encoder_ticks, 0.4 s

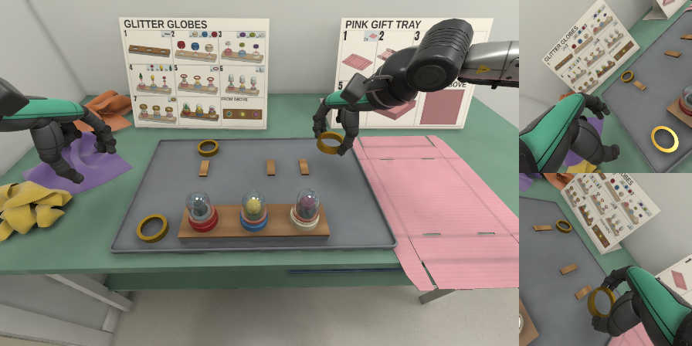R joints 132 58 -117 115 -98 50 -145, 541 -153 126, 0 0 -100, 90 44 0, 50, tips 15 14 124, 24 79 126, 6 80 125, -10 42 56, -22 41 51. L joints 139 92 -111 135 79 -71 36, 442 280 164, 0 0 -100, -99 16 0, 55, tips 15 -11 124, 24 -82 126, 6 -81 125, -10 -40 66, -21 -39 60. Torso joints 175. Base. Head 0 35. Camera 179 0 417, 68 0 -74, 0 -100 0
3546,2702,712,3355,939,2614,401,50,15,14,124,24,79,126,6,80,125,-10,42,56,-22,41,51,3629,3093,781,3582,2943,1237,2461,55,15,-11,124,24,-82,126,6,-81,125,-10,-40,66,-21,-39,60,175,0,0,2048,2047,2447

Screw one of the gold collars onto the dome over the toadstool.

3581,2768,756,3513,1062,2628,233,35,15,32,121,23,70,125,6,70,123,-10,42,56,-21,40,51,3628,3093,780,3582,2942,1238,2461,55,15,-11,124,24,-81,126,6,-81,125,-10,-40,66,-21,-39,60,176,0,0,2048,2045,2448
